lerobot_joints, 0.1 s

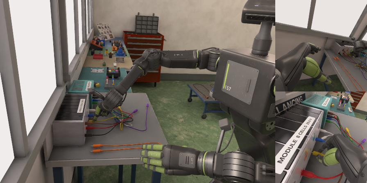R joints 89 27 -121 63 -117 83 -17, 623 -356 45, 42 -14 -90, -32 -95 1, 0, tips 15 36 124, 16 58 126, 7 45 62, -10 43 56, -22 42 51. L joints 32 50 -27 99 102 -42 14, 526 163 191, -2 -85 -53, -96 17 -23, 96, tips 15 12 123, 21 -106 124, 4 -106 125, -13 -107 122, -28 -104 102. Torso joints 456. Base. Camera 833 654 602, -37 -86 -36, -92 38 6
{"right_j1.pos": 88.7, "right_j2.pos": 27.2, "right_j3.pos": -120.7, "right_j4.pos": 63.0, "right_j5.pos": -117.1, "right_j6.pos": 83.2, "right_j7.pos": -16.9, "right_grip.pos": 0, "right_thumb_x.pos": 15.0, "right_thumb_y.pos": 36.3, "right_thumb_z.pos": 123.9, "right_index_x.pos": 15.7, "right_index_y.pos": 57.8, "right_index_z.pos": 125.8, "right_middle_x.pos": 6.5, "right_middle_y.pos": 45.0, "right_middle_z.pos": 62.3, "right_ring_x.pos": -10.3, "right_ring_y.pos": 43.2, "right_ring_z.pos": 56.0, "right_little_x.pos": -21.9, "right_little_y.pos": 41.5, "right_little_z.pos": 51.0, "left_j1.pos": 31.5, "left_j2.pos": 50.2, "left_j3.pos": -26.8, "left_j4.pos": 99.2, "left_j5.pos": 101.8, "left_j6.pos": -42.4, "left_j7.pos": 13.8, "left_grip.pos": 100, "left_thumb_x.pos": 15.0, "left_thumb_y.pos": 12.0, "left_thumb_z.pos": 123.1, "left_index_x.pos": 21.1, "left_index_y.pos": -105.7, "left_index_z.pos": 124.2, "left_middle_x.pos": 4.0, "left_middle_y.pos": -106.2, "left_middle_z.pos": 125.3, "left_ring_x.pos": -12.6, "left_ring_y.pos": -106.9, "left_ring_z.pos": 121.5, "left_little_x.pos": -28.2, "left_little_y.pos": -104.4, "left_little_z.pos": 102.2, "t1.pos": 455.8, "forward.pos": 0.0, "left.pos": 0.0, "turn_left.pos": 0.0}

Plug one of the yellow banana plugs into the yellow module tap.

{"right_j1.pos": 88.3, "right_j2.pos": 26.4, "right_j3.pos": -120.5, "right_j4.pos": 61.1, "right_j5.pos": -117.0, "right_j6.pos": 82.6, "right_j7.pos": -17.7, "right_grip.pos": 0, "right_thumb_x.pos": 18.9, "right_thumb_y.pos": 51.8, "right_thumb_z.pos": 118.9, "right_index_x.pos": 18.7, "right_index_y.pos": 40.9, "right_index_z.pos": 119.3, "right_middle_x.pos": 6.5, "right_middle_y.pos": 45.1, "right_middle_z.pos": 62.3, "right_ring_x.pos": -10.6, "right_ring_y.pos": 43.1, "right_ring_z.pos": 55.7, "right_little_x.pos": -21.2, "right_little_y.pos": 40.7, "right_little_z.pos": 51.6, "left_j1.pos": 31.6, "left_j2.pos": 50.0, "left_j3.pos": -26.9, "left_j4.pos": 99.0, "left_j5.pos": 101.8, "left_j6.pos": -42.5, "left_j7.pos": 13.7, "left_grip.pos": 100, "left_thumb_x.pos": 15.0, "left_thumb_y.pos": 11.9, "left_thumb_z.pos": 123.1, "left_index_x.pos": 21.1, "left_index_y.pos": -105.6, "left_index_z.pos": 124.2, "left_middle_x.pos": 4.0, "left_middle_y.pos": -106.2, "left_middle_z.pos": 125.3, "left_ring_x.pos": -12.6, "left_ring_y.pos": -106.9, "left_ring_z.pos": 121.5, "left_little_x.pos": -28.2, "left_little_y.pos": -104.3, "left_little_z.pos": 102.2, "t1.pos": 455.8, "forward.pos": 0.1, "left.pos": -0.1, "turn_left.pos": 0.0}
